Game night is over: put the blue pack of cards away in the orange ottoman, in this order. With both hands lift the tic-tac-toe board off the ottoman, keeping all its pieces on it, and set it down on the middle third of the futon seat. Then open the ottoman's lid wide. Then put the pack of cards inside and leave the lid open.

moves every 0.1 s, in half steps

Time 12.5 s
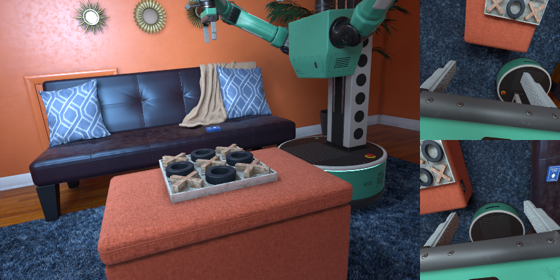C516 R506475584500600500472500596110e539435669 L567460467500600500471500596110e657432467

R503502503 L502500504
R500504503 L502502501
R500510503e502506494 L502510501e493504505
R500520503e502516494 L502520501e493514505
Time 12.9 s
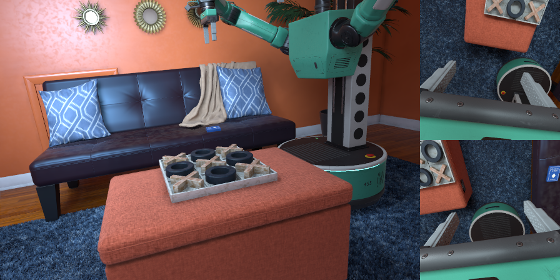C516 R506476584500600500472500596110e539436669 L567462467500600500471500596110e657433467

R503530503e502528494 L500530503e493524505
R502536501e502536494 L500536503e493530505
R502546501e501542496 L502544504e495538503
R500554503e500544497 L503552503e496542502
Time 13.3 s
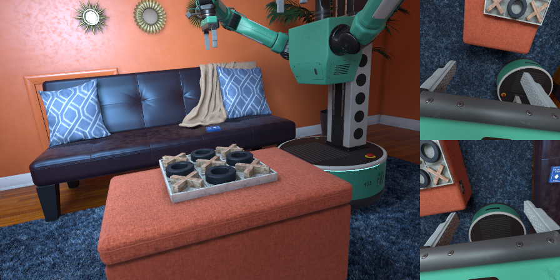C516 R506485583500600500472500596110e539443669 L567470467500600500471500596110e657440467

R502556504e500546497 L502554501e494544500
R502552504e500546497 L502552501e494542500
R502544501e502542494 L502544504e495538503
R502544501e502540494 L503544503e495538503
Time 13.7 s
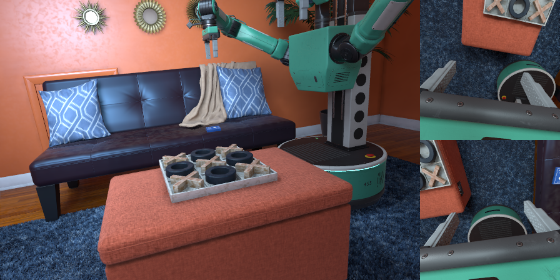C516 R506494584500600500472500596110e539453670 L567479467500600500471500596110e657450466

R502542501e502540494 L503542503e493536505
R500544503e501542496 L502544501e493536505
R502542501e502540494 L500540503e493536505
R503546503e501540496 L500544503e495538503
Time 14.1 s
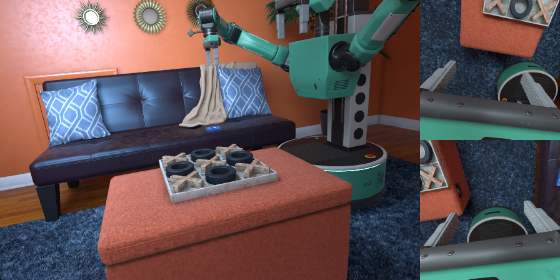C516 R506504584500600500472500596110e539462669 L567489467500600500471500596110e657459466

R502544501e501540496 L502542501e495536503
R500542503e501540496 L502542501e495536503
R500540503e502538494 L502540501e493536505
R503542503e502540494 L502542504e495538503
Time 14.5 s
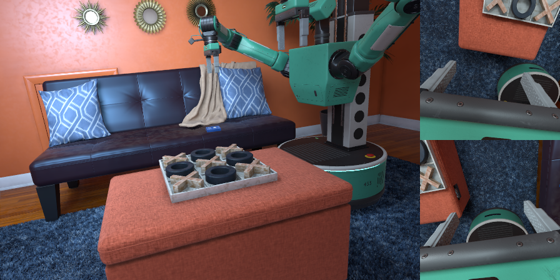C516 R506512584500600500472500596110e539471670 L567498467500600500471500596110e657468466

R502546501e501540496 L502544504e495538503
R502544501e501538496 L502542501e495536503
R500540503e502536494 L502540501e493534505
R502540501e502538494 L502540501e495534506
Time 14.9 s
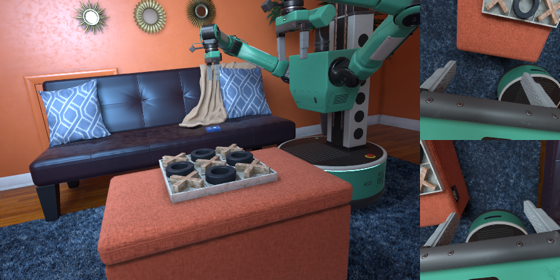C516 R506520584500600500472500596110e539479669 L567506467500600500471500596110e657477466

R502542501e502540494 L500540503e493536505
R502544501e501540496 L500544503e495538503
R500544503e501540496 L502544501e495536503
R500544503e501540496 L502542501e496536505
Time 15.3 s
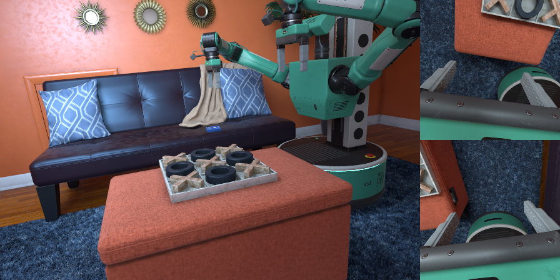C516 R506530584500600500472500596110e538488669 L567516467500600500471500596110e657485466

R502544501e501540496 L502542501e495536503
R502540501e502536494 L503540503e495534503
R502536501e504534495 L502536501e493532505
R500532503e505534494 L500530503e494530508
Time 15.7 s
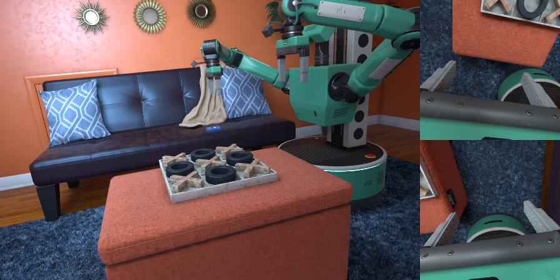C516 R506537584500600500472500596110e539496669 L567523467500600500471500596110e657493466

R500524503e505528494 L500524503e494524508
R502514501 L502514501e495512506
L502504501
hold
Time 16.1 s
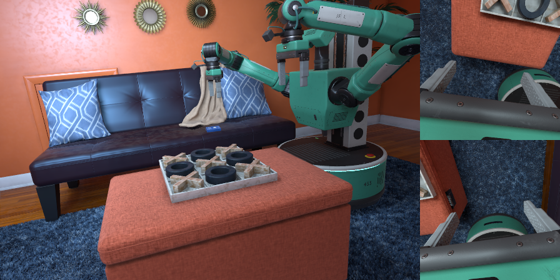C516 R506540584500600500472500596110e539500669 L567525467500600500471500596110e657497467

hold
hold
hold
R500508516 L497508500499500504496
R498514533 L493514496496500507488e498516490
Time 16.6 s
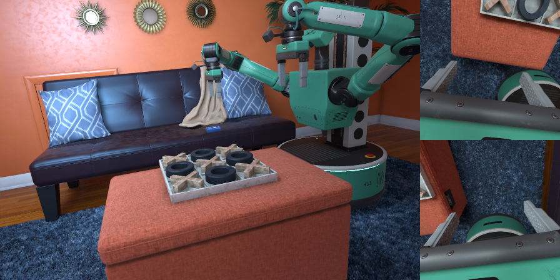C516 R506541585500600500472500596110e539501670 L566527467498600500471500596098e657498467

R496524560500502500500 L485526490495500515500e500532482
R496532578500504500497 L479536485494500519488e504544477
R493538594 L472546481493500523500e508558472
R492540599500504500500 L468550478492500528489e511556475
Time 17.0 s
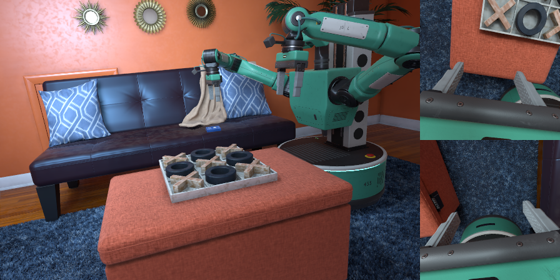C516 R505547602500600500474500596107e538503685 L561534463484599495471500596076e658507462

R491540603500504500500 L465554476491500529500
R494540603500504500500 L465552476490500531488
R493542604500504500500e517520588 L465552476490500531500
R492542601500504500496e521520583 L467552477492500530488
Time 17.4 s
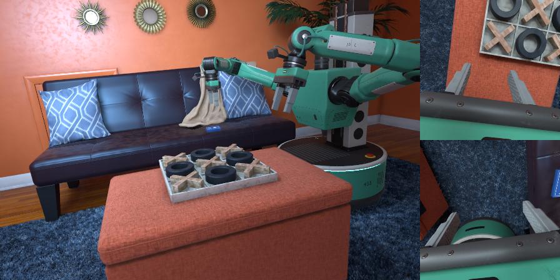C516 R503556623500600499477500597107e541509705 L554545458464593489471500596053e663518458

R492540601500504500500e525524582 L467552477492500530500
R494542603501504498496e527528579 L467552477491500529488
R493542604501504498500e530528576 L465552476490500531500
R491540603500504500500e533530573 L467550477491500532489e516546490
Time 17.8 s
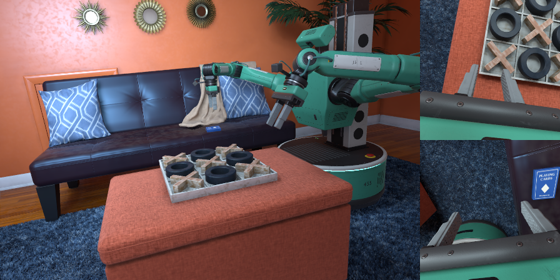C516 R502564644500600499479501598102e546515722 L547556453446582483471500596029e668527455

R492542601500504500500e534534571 L467550477492500530500
R492540601500504500500e538532567 L468550476491500529492
R494540603500504500500e540530563 L472552481491500526500
R492540601502504501497e542530559 L477560483493500523497e508532497
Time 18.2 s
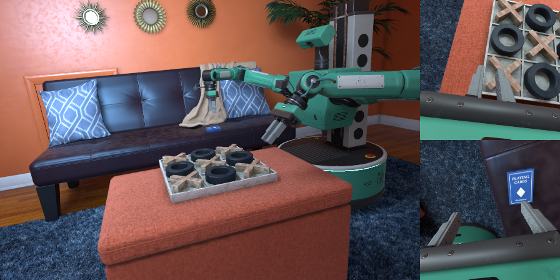C516 R500572665500600499482501598102e555523737 L540567448431569479471500596017e671535454

R493538597503504500500e540528552 L485560487496500517500e504528498
R494536587e538528545 L491558492497500510500
R495528567500502500500e528520532 L494540498
R496520544500502500500e518508518 L500530500
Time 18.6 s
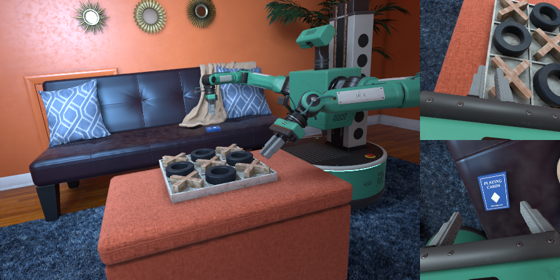C516 R499579681500600499484501599099e562529747 L538577447427564478472501596017e672539454

R499510523e508500506 L500516500
Re502500501 L503508500
L500500500
hold
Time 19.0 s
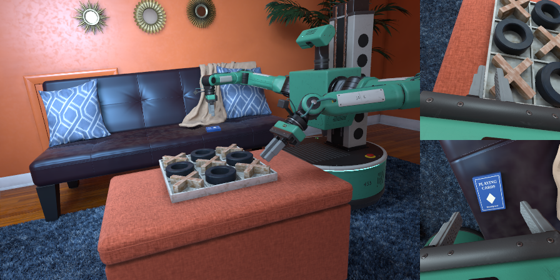C516 R499579682500600500484500599099e564530748 L539578447427564478472500596017e672539454

hold
hold
R502512501
R502528501
R500552503
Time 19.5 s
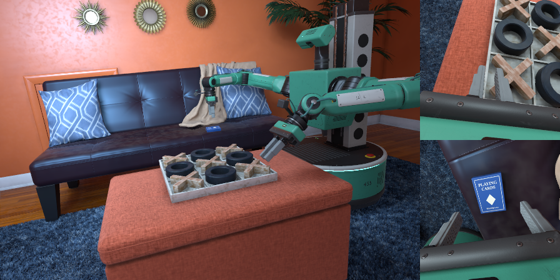C516 R499583683500600500484500599099e564530748 L538578447427564478472500596017e672539454

R500568503500498500500
R502578504
R500578503499498502500e497514500
R500566503e497506497
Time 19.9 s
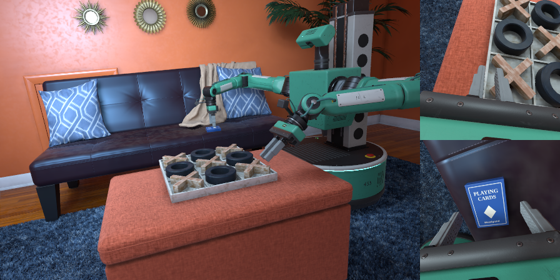C516 R499599683500600500483500599099e563535749 L538578447427564478472500596017e672539454

R500550500e495504496
R500532500e495504496
R500520500e495502496
R502510501e497500497
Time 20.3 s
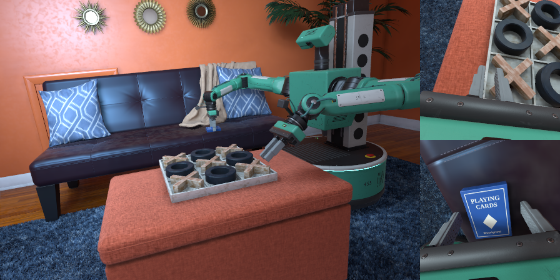C516 R499604683500600500483500598099e562536748 L538578446427564478472500596017e672540454

hold
hold
R500500500500500500460 L502502501
R500500500500500500460
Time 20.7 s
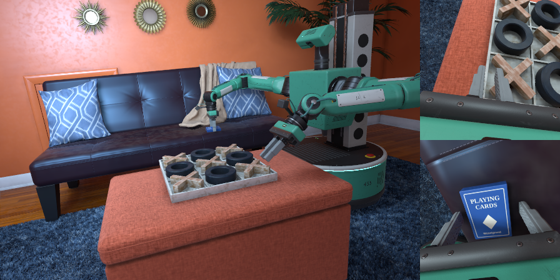C516 R499605683500600500483500599084e562536749 L538578447427564478472500596017e672539454

R500500500500500500460
R502502501500500500460
R502502501500500500490
R502502501500500500490
R500500500500500500490
R501490498
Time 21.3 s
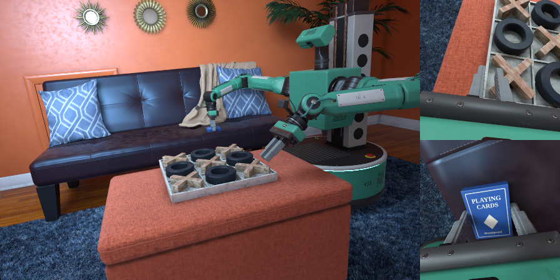C516 R499604683500600500483500598066e563536749 L538578447427564478472500596017e672539454

R503474497
R510454485
R518440470500498500500
R529432448
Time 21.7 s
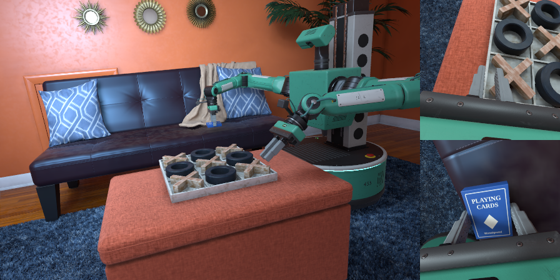C516 R501594679500600500482500598066e563534748 L538578447427564478472500596017e672539454

R533434436500498500500
R526460454
R510486482
hold
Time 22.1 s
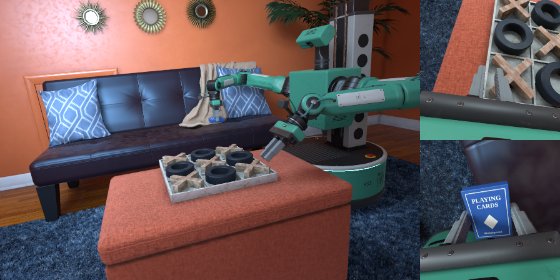C516 R505587671500600500481500598066e560531746 L538578447427564478472500596017e672539454

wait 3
R502502501
hold
hold
R500502500
hold
hold
R519476466500498500500e489476482
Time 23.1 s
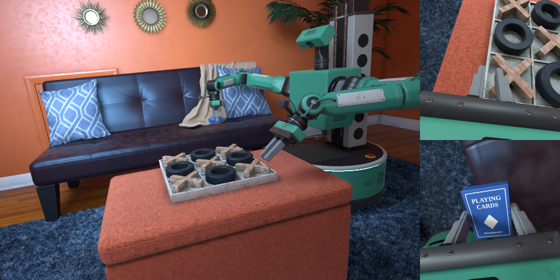C516 R505587671500600500481500598066e560531745 L538578447427564478472500596017e672539454

R536454431500496500500e478460468
R544452409502494501500e466456453
R542470404500496500500e462464446
R540486398498494499500e456466434
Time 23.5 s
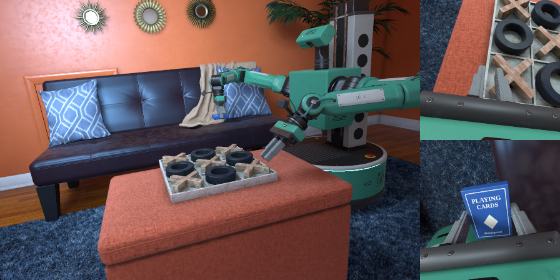C516 R513579654500600500478500598066e554524737 L538578447427564478472500596017e672539454

R538494393498494499500e455468427
R538498391500494500500e452470417
R539500389499494502500e455474414
R540500392497492500500e460474411
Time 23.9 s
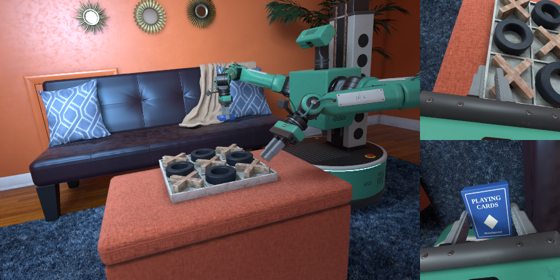C516 R520578632500600501474499597066e544518720 L538578447427564478471500596017e672539454

R540500392497492500500e464474406
R540500392498492499500e468474402
R540500392500494500500e472478397
R537500392499494502500e478482397
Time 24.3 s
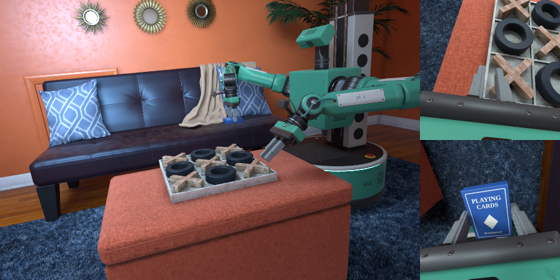C516 R528578609500600501469500595066e537514700 L539578446427564478471500596017e672539454

R537498392497494500500e485484395
R538500393498492499500e489486393
R540500392500492500500e493490391
R540500392499494502500e498492391
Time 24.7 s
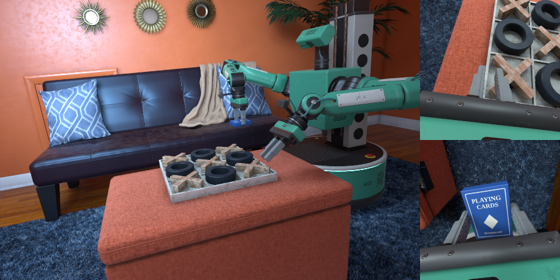C516 R536577586500600501464499593066e534511677 L538578446427564478471500596017e672539454

R540500392497494500500e506494395
R538500393497494500500e511496394
R538504393499494502500e517500394
R540510395499494502500e521506392
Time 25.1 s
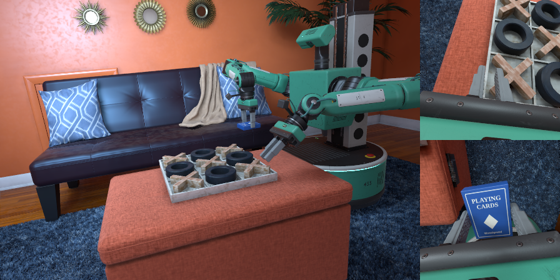C516 R544578564500600500461500592066e536511655 L538578446427564478471500596017e672539454

R540518395e526512393
R539522396498496499500e530516394
R537526398e536520396
R537526398499496502500e542524399
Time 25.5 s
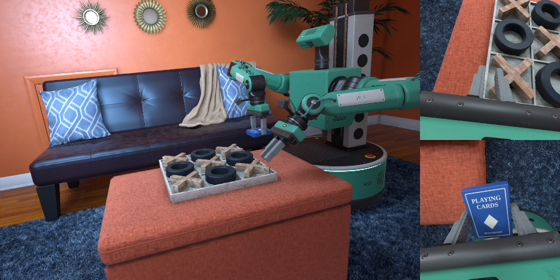C516 R551582542501600500458500591066e541515632 L538578446427564478472500596017e672539454

R538528401499496502500e546528403
R533534412e544532414
R526544430497498500500e538534427
R515550458e523530454
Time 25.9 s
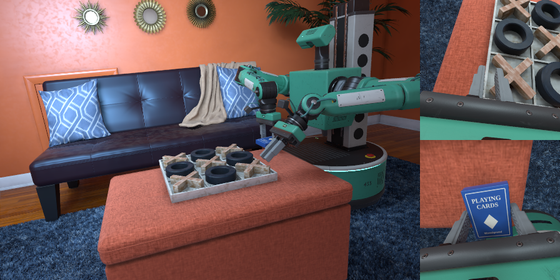C516 R558589523500600500456500590066e550523614 L538578446427564478472500596017e672539454

R506550481
R498538496
R500524500
hold
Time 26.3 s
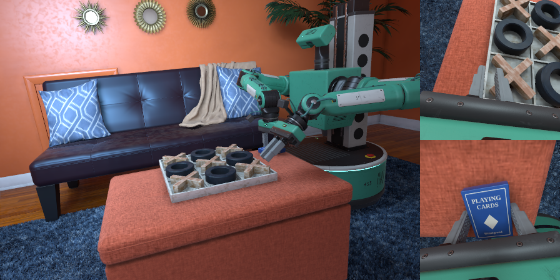C516 R559596520500600499456501590066e551527611 L538578447427564478472500596017e672539454

R500508503
hold
hold
R500508503502500501526
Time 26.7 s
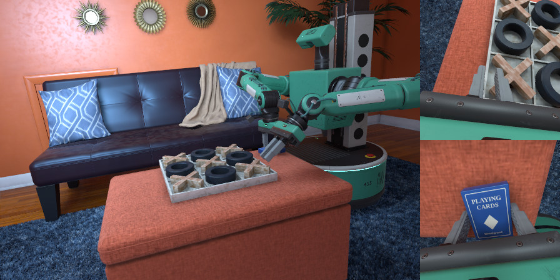C516 R559596520500600499456501590066e551527611 L539578447427564478472500596017e672539454

hold
hold
R499498502
R499492502
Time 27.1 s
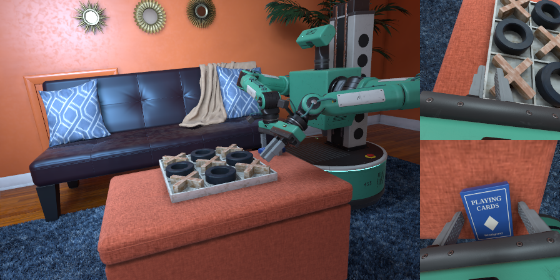C516 R559597520500600500456500590091e551528611 L538578446427564478472500596017e672539454

R499480502
R493462502
R483442504500500503500
R465430507498502506497e504454514
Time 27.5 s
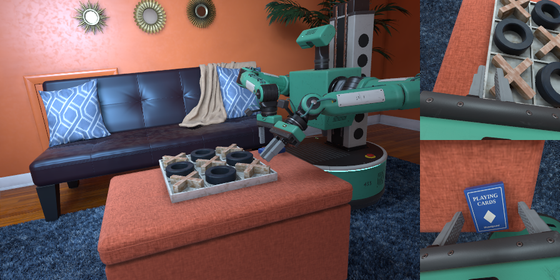C516 R557590520499600500456500590091e551524612 L538578447427564478472500596017e672539454

R450430510495504509500
R437442515494506513485
R433458519493508520500
R432476524491510523477
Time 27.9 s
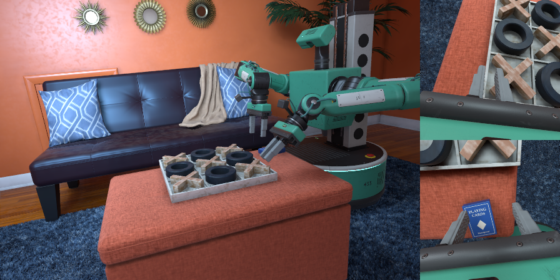C516 R544577524487599495460499592063e550516617 L538578447427564478472500596017e672539454

R434490525489512528500e493464533
R431500525488512529477e494466532
R432502524488512529500e495470530
R431504520489510525488e495482522
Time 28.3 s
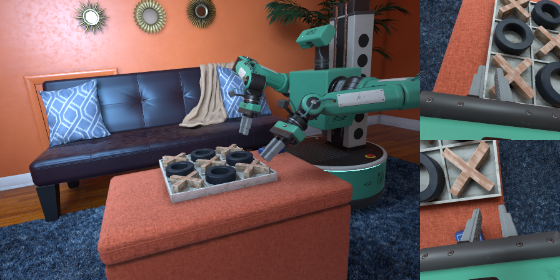C516 R529576529467594489468500595019e548510625 L539578446427564478472500596017e672539454

R433506511492508519500
R442508503494506513500
R456510499
R474508496
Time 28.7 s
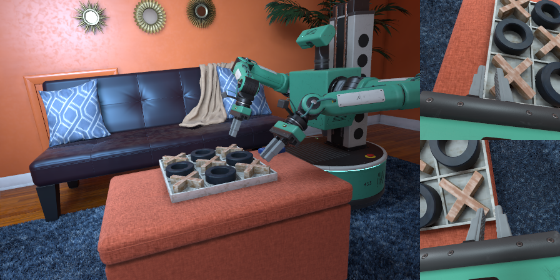C516 R519578529460591488472501596018e546511626 L538578446427564478472500596017e672539454

R488504498
hold
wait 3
R503498503
hold
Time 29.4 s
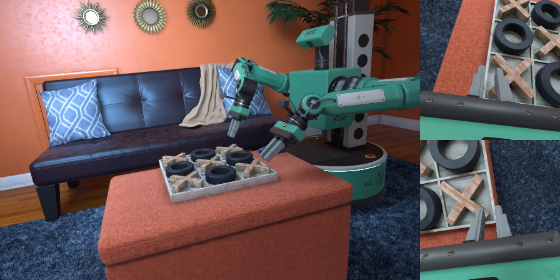C516 R518578529460591488472501596018e546512626 L538578447427564478472500596017e672539454

R502500501
hold
hold
R493504499
R483510499
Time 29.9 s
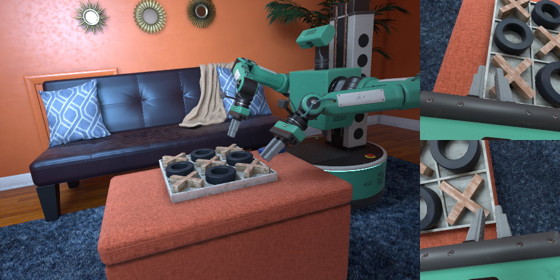C516 R517578529460591488472501596018e546512626 L539578446427564478472500596017e672539454

R470520498
R464526496
R465534494e500520484
R474538496e502518486
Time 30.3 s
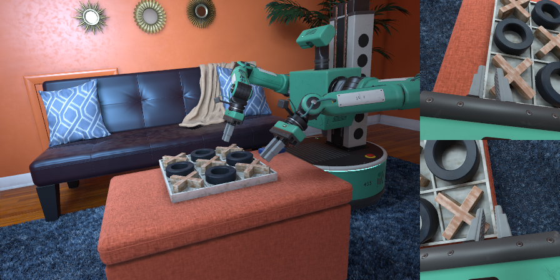C516 R510583528460591488472501596018e545517624 L538578446427564478472500596017e672539454

R487538500e499516492
R494534500e497518495
R499528502
R502524501
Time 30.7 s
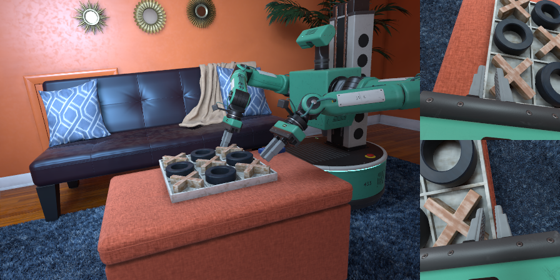C516 R508589527460591488472500596018e545521623 L538578447427564478472500596017e672539454

R502516501
R502510501
hold
hold
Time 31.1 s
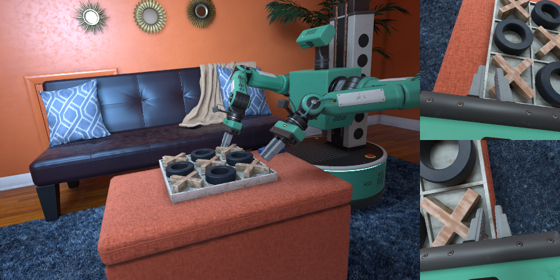C516 R508591527459591487472501596017e544522623 L539578447427564478472500596017e672539454

R502508501500500500482
hold
hold
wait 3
R502504507
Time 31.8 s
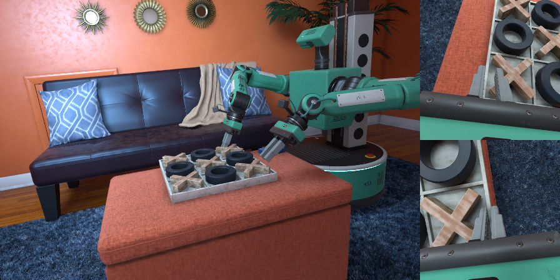C516 R508591527459590487472501596006e544522623 L539578446427564478472500596017e672539454

R504500514 L500500503
R506500524 L500500506
R511500533503500500500 L502498507
R512500539 L503498508
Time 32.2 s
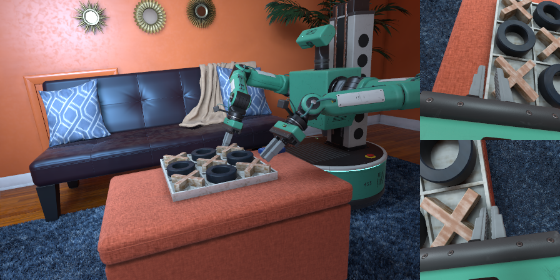C516 R509591530459590487471501596006e543520626 L539578447427564478472500596017e672539454

R512500544 L503500508
R514500546e491474535 L504500511
R514500546e493474533 L504500511
R512500542e495478530 L505500512
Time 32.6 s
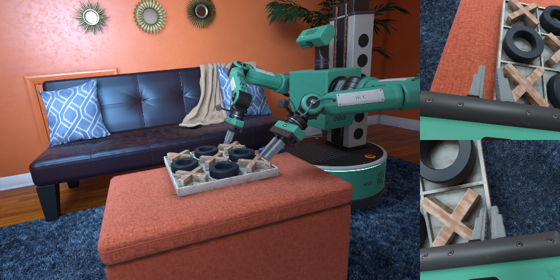C516 R512591537459590487471501596006e541516633 L539578449427564478472500596017e672539454

R510500538 L504500514
R509500529 L505500515
R506500521501502498510 L504498517
R504500514 L506500518
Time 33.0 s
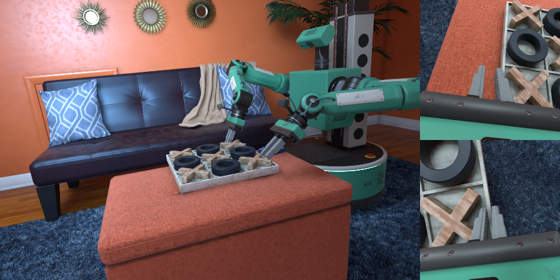C516 R513592543459590487472501596016e540514638 L540578452427564478472500596017e673540454

R503500505501500498500 L506502518
R502500501 L507502519
L506500521
R500492503 L506500521
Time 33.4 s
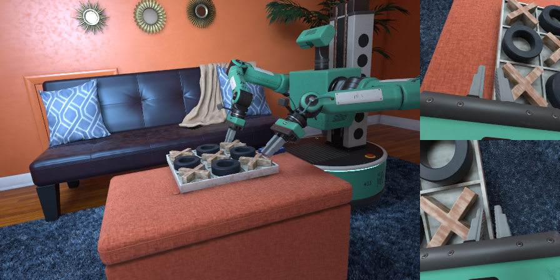C516 R514591544459591488472500596016e540514638 L541578455427564478472500596017e673541454

R499480502 L507502519
R496460499 L507500516
R487446497 L505500515
R465442491499500504500e510478498 L504500517
